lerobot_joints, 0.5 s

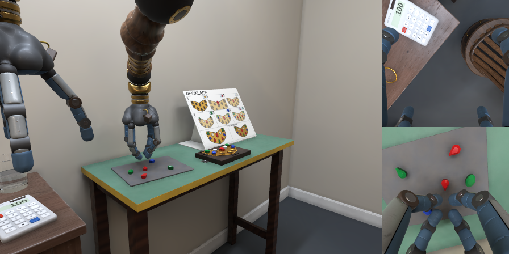R joints -42 57 92 63 -60 -74 -54, 759 -154 60, 1 0 -100, 88 48 0, 22, tips 0 -21 179, 21 0 179, 0 21 179, -21 0 178. L joints 72 50 -105 130 49 -105 148, 469 220 223, 0 0 -100, 0 -100 0, 195, tips 0 110 179, 110 0 179, 0 -110 179, -110 0 179. Torso joints 527. Camera -3 240 323, 76 -62 -20, -63 -78 0
{"right_j1.pos": -42.5, "right_j2.pos": 56.6, "right_j3.pos": 91.7, "right_j4.pos": 63.1, "right_j5.pos": -60.0, "right_j6.pos": -73.7, "right_j7.pos": -54.0, "right_grip.pos": 11, "right_thumb_x.pos": 0.0, "right_thumb_y.pos": -20.8, "right_thumb_z.pos": 179.0, "right_index_x.pos": 21.2, "right_index_y.pos": -0.2, "right_index_z.pos": 178.8, "right_middle_x.pos": -0.2, "right_middle_y.pos": 20.8, "right_middle_z.pos": 178.8, "right_ring_x.pos": -20.8, "right_ring_y.pos": -0.3, "right_ring_z.pos": 178.4, "left_j1.pos": 71.8, "left_j2.pos": 49.6, "left_j3.pos": -105.2, "left_j4.pos": 129.7, "left_j5.pos": 49.4, "left_j6.pos": -105.0, "left_j7.pos": 147.9, "left_grip.pos": 100, "left_thumb_x.pos": 0.0, "left_thumb_y.pos": 109.7, "left_thumb_z.pos": 178.8, "left_index_x.pos": 109.8, "left_index_y.pos": 0.0, "left_index_z.pos": 178.8, "left_middle_x.pos": 0.0, "left_middle_y.pos": -109.8, "left_middle_z.pos": 178.8, "left_ring_x.pos": -109.8, "left_ring_y.pos": 0.0, "left_ring_z.pos": 178.8, "t1.pos": 526.8}

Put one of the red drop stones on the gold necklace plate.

{"right_j1.pos": -45.1, "right_j2.pos": 55.2, "right_j3.pos": 93.0, "right_j4.pos": 65.5, "right_j5.pos": -58.7, "right_j6.pos": -73.5, "right_j7.pos": -53.2, "right_grip.pos": 11, "right_thumb_x.pos": 0.0, "right_thumb_y.pos": -21.4, "right_thumb_z.pos": 179.8, "right_index_x.pos": 21.9, "right_index_y.pos": -0.1, "right_index_z.pos": 178.6, "right_middle_x.pos": -0.3, "right_middle_y.pos": 21.0, "right_middle_z.pos": 178.8, "right_ring_x.pos": -21.0, "right_ring_y.pos": -0.3, "right_ring_z.pos": 178.4, "left_j1.pos": 71.8, "left_j2.pos": 49.6, "left_j3.pos": -105.2, "left_j4.pos": 129.7, "left_j5.pos": 49.4, "left_j6.pos": -105.0, "left_j7.pos": 147.9, "left_grip.pos": 100, "left_thumb_x.pos": 0.0, "left_thumb_y.pos": 109.7, "left_thumb_z.pos": 178.8, "left_index_x.pos": 109.8, "left_index_y.pos": 0.0, "left_index_z.pos": 178.8, "left_middle_x.pos": 0.0, "left_middle_y.pos": -109.8, "left_middle_z.pos": 178.8, "left_ring_x.pos": -109.8, "left_ring_y.pos": 0.0, "left_ring_z.pos": 178.8, "t1.pos": 526.7}
